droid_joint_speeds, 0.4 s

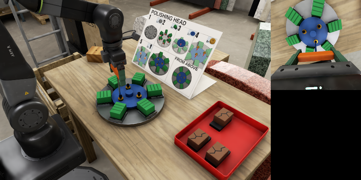R joints -1 10 105 -1 64 -166, 394 -61 164, 0 -1 -100, -22 -98 1, 95. Torso joints 415. Base. Camera 67 -642 631, 44 63 -64, 79 -61 -6

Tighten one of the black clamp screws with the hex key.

[0.00, 0.03, 0.02, 0.00, -0.05, 0.00, 0.22, 0.000, 0.000, 0.000, 0.000]
